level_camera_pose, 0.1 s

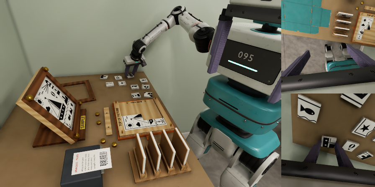R -53 506 1055, -23 88 41, -88 0 -48, 47. L 220 154 314, 0 100 0, -52 0 86, 128. Base. Camera 1391, 2 53 85, 100 -5 0
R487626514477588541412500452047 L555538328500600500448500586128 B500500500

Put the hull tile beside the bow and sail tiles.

R487621510478588541412500452037
